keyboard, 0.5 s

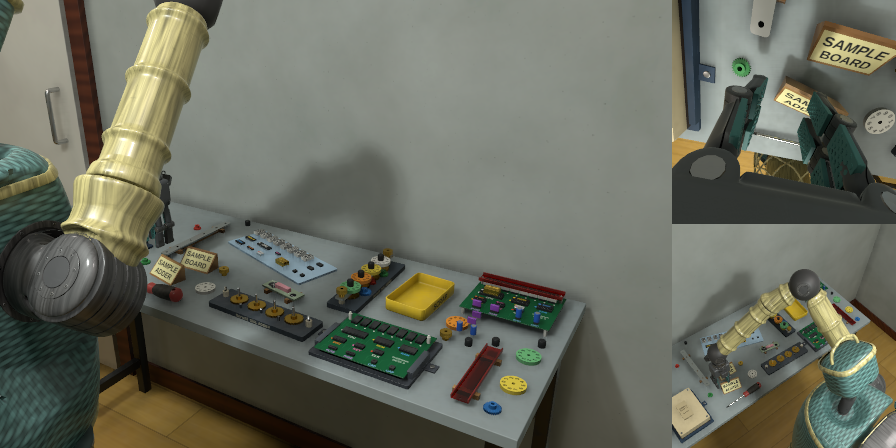R -450 619 1445, 0 100 0, 83 0 -56, 44. Base. Camera 715, 0 38 93, 100 0 0

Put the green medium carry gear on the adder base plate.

> a49 f15 w37
